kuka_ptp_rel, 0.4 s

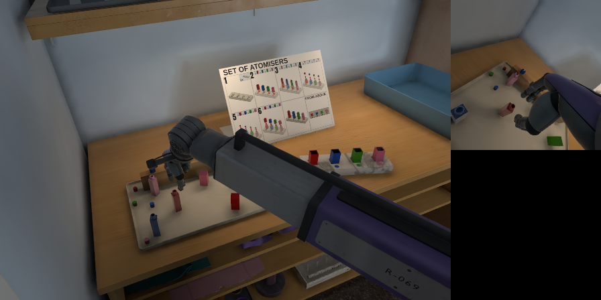R joints -11 98 172 -17 -65 28, 795 112 910, -1 -1 -100, 97 -24 -1, 37, tips 15 22 122, 24 73 123, 7 73 123, -9 31 78, -18 32 70. Torso joints 522. Base. Camera 195 430 1466, 63 -52 -57, -66 -75 -5

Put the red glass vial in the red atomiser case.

PTP_REL {A1 -0.51, A2 -0.70, A3 3.7, A4 -0.06, A5 0.68, A6 0.23}
